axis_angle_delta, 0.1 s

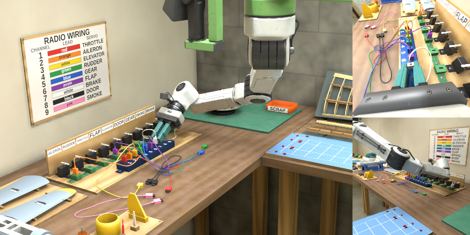R 836 -83 63, 0 81 -58, 99 6 9, 17. Base. Camera -406 1360 756, 59 -74 -31, -79 -61 -3

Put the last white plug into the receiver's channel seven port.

position: 0.3 0.0 -0.3; rotation: -0.10 0.99 0.00 4.6; gripper: 0.0
base: 0.0 0.0 0.0
